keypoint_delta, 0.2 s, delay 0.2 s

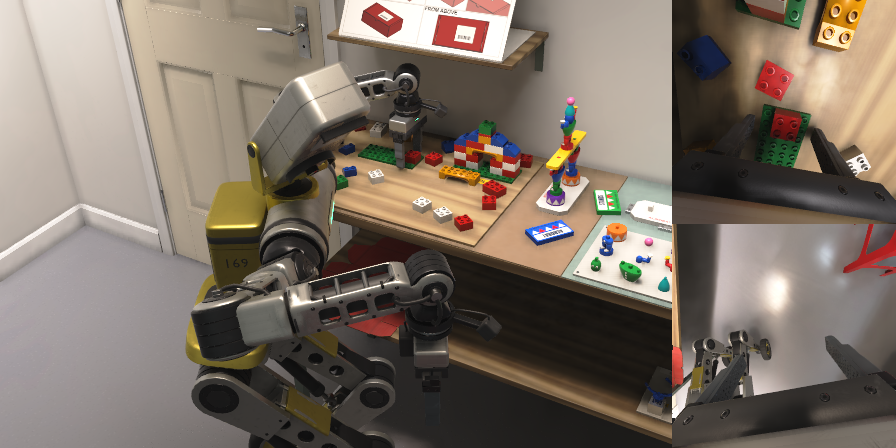R 74 915 922, 0 100 0, -6 0 -100, 110. L 106 1047 1877, 0 100 0, -54 -1 -84, 78. Base. Camera 1074, -4 55 83, 100 8 0

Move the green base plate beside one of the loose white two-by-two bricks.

R500500500 L500506500500501500500501500
